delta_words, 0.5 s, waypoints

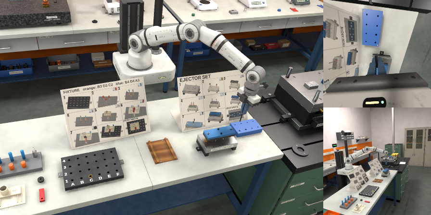R 500 965 1207, 0 100 1, 51 1 -86, 4. Base. Camera 1150, 5 63 78, 100 -8 0

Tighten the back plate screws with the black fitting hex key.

R right 51 down 47 away 44 ccw 43 close 4 B500500500
